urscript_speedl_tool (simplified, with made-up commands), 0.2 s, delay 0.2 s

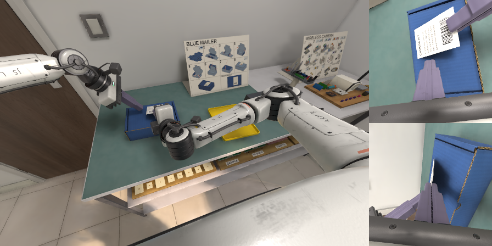R -117 355 370, -41 39 82, 9 92 -39, 0. L -200 362 412, 37 87 32, 24 24 -94, 0. Base. Head -17 49. Camera 1324, 0 75 66, 100 0 0

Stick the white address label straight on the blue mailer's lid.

right: speedl(in_tool([0.001, 0.062, 0.020, 0.00, 0.00, 0.00]), a=5)
right: rq_move(254)
left: speedl(in_tool([0.096, -0.029, 0.084, 0.00, 0.00, 0.00]), a=5)
left: rq_move(255)
set_base([0.000, 0.000, 0.00])
set_head([0.00, 0.00])
